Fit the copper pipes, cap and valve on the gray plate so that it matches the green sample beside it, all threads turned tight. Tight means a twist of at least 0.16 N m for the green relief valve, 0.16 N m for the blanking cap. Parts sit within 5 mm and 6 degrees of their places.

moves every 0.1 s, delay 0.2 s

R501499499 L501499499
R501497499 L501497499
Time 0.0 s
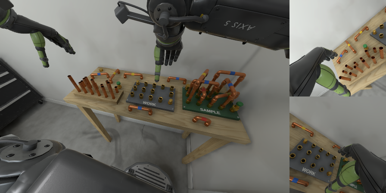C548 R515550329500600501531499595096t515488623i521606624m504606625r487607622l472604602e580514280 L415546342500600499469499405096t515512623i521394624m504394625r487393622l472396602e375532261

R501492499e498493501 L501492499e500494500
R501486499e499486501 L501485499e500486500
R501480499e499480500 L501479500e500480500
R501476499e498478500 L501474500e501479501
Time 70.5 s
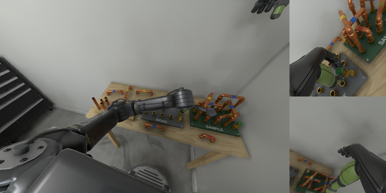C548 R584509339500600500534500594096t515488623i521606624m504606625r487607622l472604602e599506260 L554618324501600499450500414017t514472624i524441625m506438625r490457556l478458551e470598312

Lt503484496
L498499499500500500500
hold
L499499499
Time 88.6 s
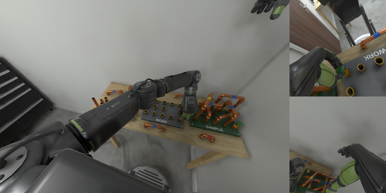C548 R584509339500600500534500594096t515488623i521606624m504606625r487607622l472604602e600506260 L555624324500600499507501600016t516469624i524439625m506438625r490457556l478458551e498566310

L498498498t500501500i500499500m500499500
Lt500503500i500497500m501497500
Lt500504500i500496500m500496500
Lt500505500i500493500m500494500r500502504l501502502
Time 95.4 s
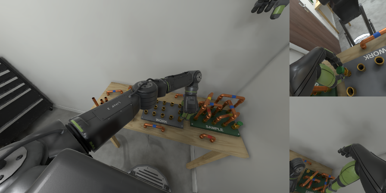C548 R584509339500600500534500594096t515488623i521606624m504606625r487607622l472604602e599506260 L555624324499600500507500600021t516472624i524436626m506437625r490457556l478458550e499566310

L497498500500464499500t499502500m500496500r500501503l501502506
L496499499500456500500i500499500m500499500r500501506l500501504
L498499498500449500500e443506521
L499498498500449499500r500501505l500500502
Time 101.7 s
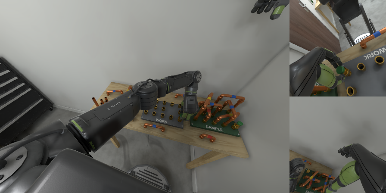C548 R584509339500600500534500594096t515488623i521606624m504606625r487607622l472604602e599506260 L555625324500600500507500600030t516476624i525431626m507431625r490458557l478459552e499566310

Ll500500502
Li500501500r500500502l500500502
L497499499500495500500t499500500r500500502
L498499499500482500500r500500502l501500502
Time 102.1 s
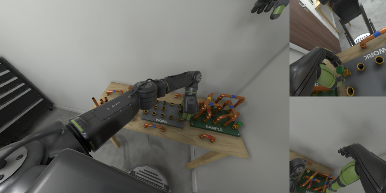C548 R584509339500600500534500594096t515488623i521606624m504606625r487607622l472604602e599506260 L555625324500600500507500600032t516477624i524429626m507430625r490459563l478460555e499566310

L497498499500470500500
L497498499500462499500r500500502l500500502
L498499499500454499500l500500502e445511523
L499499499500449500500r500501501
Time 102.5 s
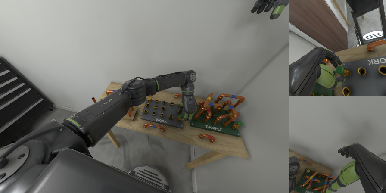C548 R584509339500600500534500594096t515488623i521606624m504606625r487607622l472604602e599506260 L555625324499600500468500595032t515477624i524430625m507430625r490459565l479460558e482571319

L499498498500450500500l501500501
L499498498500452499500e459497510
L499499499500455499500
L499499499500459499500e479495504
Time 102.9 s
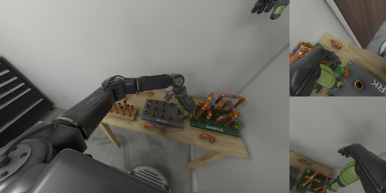C548 R584509339500600500534500594096t515488623i521606624m504606625r487607622l472604602e600506260 L555625324498600500417498555032t515477624i524430625m507430625r490460566l479461559e466573325

L499499499500461499500e486507500
L499499499500461499500
L499500499500461500500
L499499500500459500500
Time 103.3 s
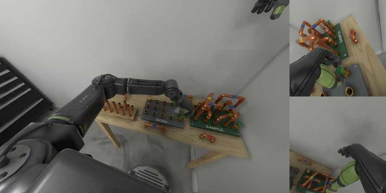C548 R584509339500600500534500594096t515488623i521606624m504606625r487607622l472604602e600506260 L555625324499600500400499496032t515477624i524430625m507430625r490460566l479461560e455571327

L500499500500455500500
L500498500500451499500
L500499500501448500500
L500499499501452500500
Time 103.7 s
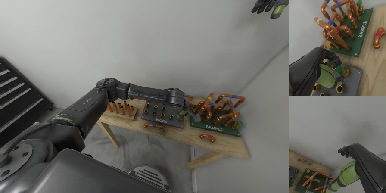C548 R584509339500600500534500594096t515488623i521606624m504606625r487607622l472604602e600506260 L555625324499600499422499437032t515477624i524430625m507430625r490460566l479461560e459575325

L500499499501471500500
L499499499
L498499500500498501500
hold
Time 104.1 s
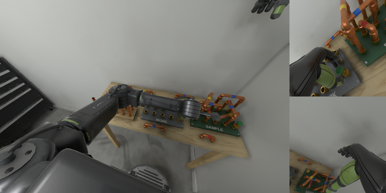C548 R584509339500600500534500594096t515488623i521606624m504606625r487607622l472604602e599506260 L555625324500600500467500406032t515477624i524430625m507430625r490460566l479461560e471580321

hold
Lt500496500i500504500m500505500
hold
Lt500496500i500504500m500505500
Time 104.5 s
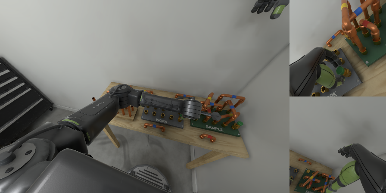C548 R584509339500600500534500594096t515488623i521606624m504606625r487607622l472604602e600506260 L555625324499600500468500405031t515476624i524430625m507430625r490460566l479461560e472580321

Lt500497500i500504500m500505500
Lt500497500i500504500m500505500
Lt500502500i500504500m500505500
Li500505500m500500499
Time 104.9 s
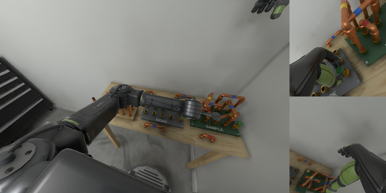C548 R584509339500600500534500594096t515488623i521606624m504606625r487607622l472604602e600506260 L555625324499600500467500405020t515472624i524436625m507437626r490460566l479461560e472580321

L498499499500504500500t500498500i499500500m499502499
L498499498500523500500t501486497i499505498m499507497r500500499l500500499e480493508
L498499498499544500500t502477493i498509496m499511495r500500497l500500497
L498499499499553500500t502477492i499511496m500512495
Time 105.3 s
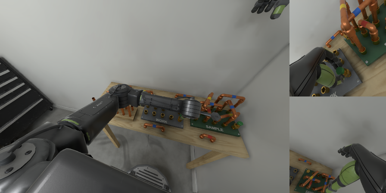C548 R584509339500600500534500594096t515488623i521606624m504606625r487607622l472604602e599506260 L555625324499600500461500408020t515473624i524437626m506438625r490460566l479461560e471580321

L498499499500553500500t501476491i498513495m500513494r500500497l501500497e470484510
L499499499500547499500t501474490i498515495m499515494r500500497e482480508
L499499499499541499500t501473489m499515493l501499498
L499498499499538500500r500500497l500500498
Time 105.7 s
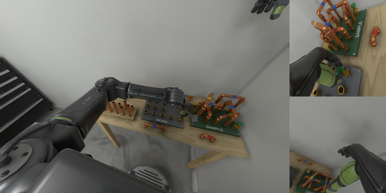C548 R584509339500600500534500594096t515488623i521606624m504606625r487607622l472604602e600506260 L555625324498600500408498460016t516470624i524438625m507439625r490460562l479460556e458574325

L499498499500538500500t501472489l500500498
L499498499500537499500m499515493r500499497l500500498
L498498499499538499500
L498498499500542500500t500477491i497512495m499513494r500499498l500499498
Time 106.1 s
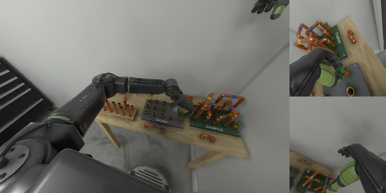C548 R584509339500600500534500594096t515488623i521606624m504606625r487607622l472604602e600506260 L555625324499600500401499517016t516470624i524438625m506439625r490460559l479460553e456570327

L499499499500545500500t500480493i497511496m500512495r499499498
L499499499500549500500
L498498499500552500500t500481493m500511495r499499499l500499499e556489483
L498498500501547500500t500479493r500498499
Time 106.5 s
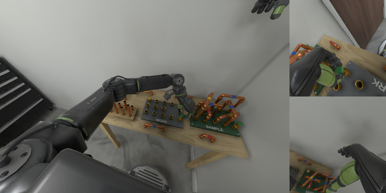C548 R584509339500600500534500594096t515488623i521606624m504606625r487607622l472604602e600506260 L555625324499600499431500573016t516470624i523438625m506439625r490459556l479459551e467573324

L499499500501540500500
L498499500501536500500t500477492i499512496m500512495
L498498499501525500500t500474490i498514495m500514494
L498498499501511501500t500472489i498515495m499515493
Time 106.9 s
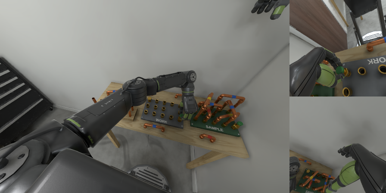C548 R584509339500600500534500594096t515488623i521606624m504606625r487607622l472604602e600506260 L555625324500600499498501600016t516470624i523438625m506439625r490457555l478458551e495568313

hold
hold
Lt500474490i498513495m500513493
L498498500501500500500t500488496i499506498m500506497
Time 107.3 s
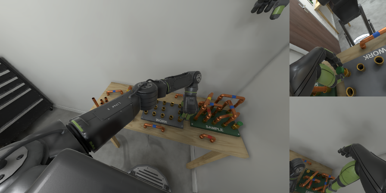C548 R584509339500600500534500594096t515488623i521606624m504606625r487607622l472604602e600506260 L555625324499600499508501600016t516470624i524439625m505440625r490457555l478458551e499567310

Lt500501500i500499500m500499500
L498498499500498500500t500503500i500497500m500498500
L498499499500485499500t500505500i500496500m500496500
L498499499501472499500t500506500i499494500m500492500r500501502l500501501e459507529
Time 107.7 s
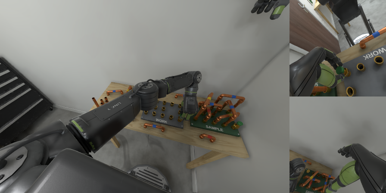C548 R584509339500600500534500594096t515488623i521606624m504606625r487607622l472604602e600506260 L555625324499600500508500600019t516471624i525437626m505438625r490457555l478458551e500566310

L496499500500464500500t499505500m500493500r500502506l501502505
L497499499500457500500t499501500m501496500r500501504l500501504
L498499499500453499500r500501507l500500504
L498499499500452499500r500501505l500501504e450503516
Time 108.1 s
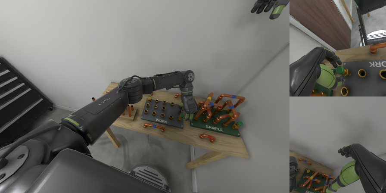C548 R584509339500600500534500594096t515488623i521606624m504606625r487607622l472604602e600506260 L555625324499600501457499590032t515477624i524430625m506430625r490459560l478460554e479570321

L498499499500454499500r500501505
L499499499500457499500r500500502l501501503
L499499499500460499500r500500501
L499499498500462499500
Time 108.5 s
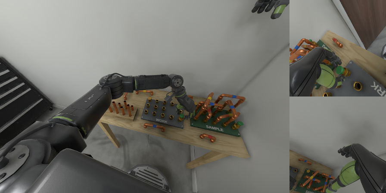C548 R584509339500600500534500594096t515488623i521606624m504606625r487607622l472604602e600506260 L555625324499600500413499549031t515476624i524430626m506430625r490460566l478461558e464570326

L499499498499463499500e489500501
L499499499499463499500e495511498
L499499500500461500500
L499499500501460500500
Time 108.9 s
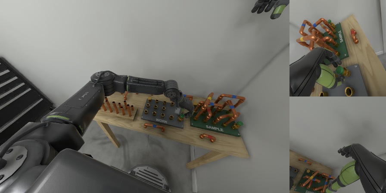C548 R584509339500600500534500594096t515488623i521606624m504606625r487607622l472604602e600506260 L555625324499600500401499488031t515476624i524430626m506430625r490460566l479461559e455569327

L500499499501457500500
L500499499500454500500
L500499500500453500500
L500499500501453500500
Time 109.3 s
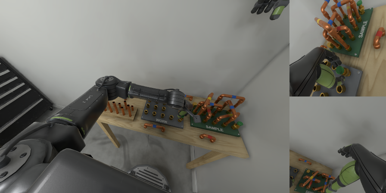C548 R584509339500600500534500594096t515488623i521606624m504606625r487607622l472604602e600507260 L555625324499600500422499437031t515476624i524430626m506430625r490460566l479461559e459572326

L499499499501468500500e527506491
L498499499500487500500
L498499500
hold
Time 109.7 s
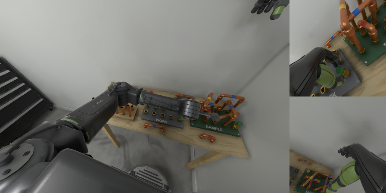C548 R584509339500600500534500594096t515488623i521606624m504606625r487607622l472604602e599506260 L555625324500600500467500406031t515476624i524430626m506430625r490460566l479461559e471577322

hold
hold
Lt500496500i500505500m500505500
hold
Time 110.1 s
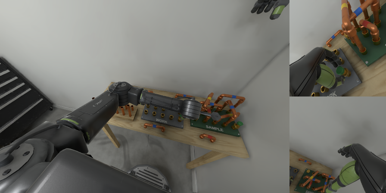C548 R584509339500600500534500594096t515488623i521606624m504606625r487607622l472604602e600506260 L555625324500600500467500405031t515476624i524430626m506430625r490460566l479461559e472577322

L499499499i500506500m500505500
Lt500497501i500506500m500505500
Lt500497501i500506500m500505500
Lt500496500i500501500m500503500
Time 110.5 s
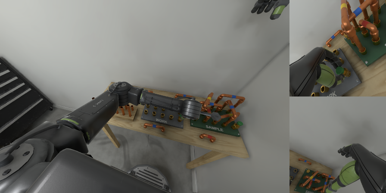C548 R584509339500600500534500594096t515488623i521606624m504606625r487607622l472604602e600506260 L555625324499600500467500405021t515472624i524437626m506436626r490460566l479461559e472577322

Lt501489497i499506498m500505498r500500499l500500499
L499500499500503500500t502478492i498511496m499510495r500500497l500500498
L499500499500520500500t503470487i497516493m499515492l501500497
L499499499500537500500m499514493r500500497e471490511
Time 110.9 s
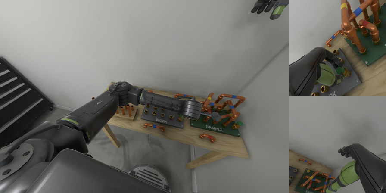C548 R584509339500600500534500594096t515488623i521606624m504606625r487607622l472604602e600506260 L555625324499600500466500406017t515470624i524438626m506438625r490460565l479461558e472577322

L498499499500545500500t503470488i498517494m499515494r500500497l501499497
L498499499500546500500r500500497
L499499499500545500500r500500497l500500498
L499499499499545500500m500515493r500500497l500500498e487484505
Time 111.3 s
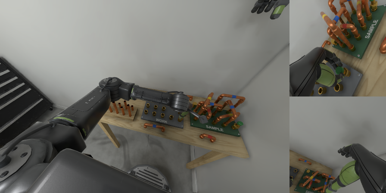C548 R584509339500600500534500594096t515488623i521606624m504606625r487607622l472604602e600506260 L555625324499600500422499437016t516469624i524439625m505438625r490460561l479460555e462574325

L498499500499542500500
L499499500500538500500
L499499500500537500500t501471488r500499498l500499498
L499499500500537500500
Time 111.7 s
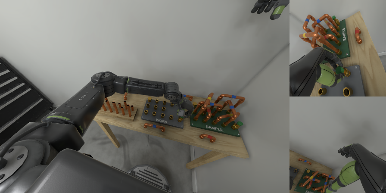C548 R584509339500600500534500594096t515488623i521606624m504606625r487607622l472604602e600506260 L555625324499600500400499497015t517469624i526440625m505439625r490460558l479460553e455568327

L499499500500537500500
L499499499499531500500r499499499l500499499
L499498499500524500500
L499498499500521500500
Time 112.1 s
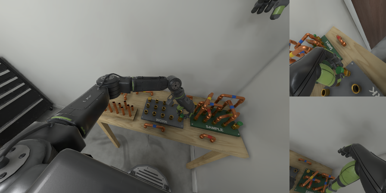C548 R584509339500600500534500594096t515488623i521606624m504606625r487607622l472604602e600506260 L555625324499600500413499549015t517469624i526440625m505439625r490459557l479459551e461571326

L499499499500521500500i495516494r500498499
L499499499500520500500e522497495
L499498499500519500500
L499498499500515500500t497471488i497517493m501513494
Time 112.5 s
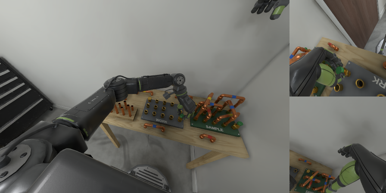C548 R584509339500600500534500594096t515488623i521606624m504606625r487607622l472604602e600506260 L555625324500600499432500574015t518469624i524439626m505440625r490457556l478458551e468573324

L499499499500510500500
L498499499501507500500
L498498499501507500500t494470487m499512494
L498499499500499500500
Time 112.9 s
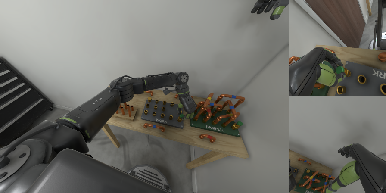C548 R584509339500600500534500594096t515488623i521606624m504606625r487607622l472604602e600507260 L555625324500600499448501585015t520470624i525439626m506440625r490457556l478458550e475571322

hold
hold
L499499499500500500500t494471488
hold
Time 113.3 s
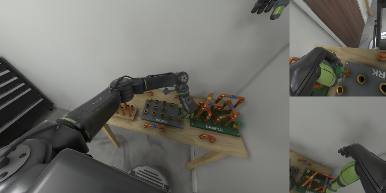C548 R584509339500600500534500594096t515488623i521606624m504606625r487607622l472604602e600506260 L555625324500600499448501585014t519469624i524439626m505440625r490457556l478458550e475572322

L499498499500501500500
L499498499500505500500
L499498499500508500500
L499497499500509499500t493471487
L499497499500509499500
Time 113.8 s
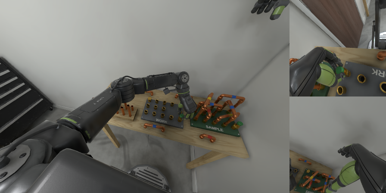C548 R584509339500600500534500594096t515488623i521606624m504606625r487607622l472604602e600507260 L555625324500600499451501587014t519469624i524439626m505440625r490457556l478458550e476572322

L499498499500509500500t492471487
L499497499500509500500
L499499499500499500500
Lt491471488
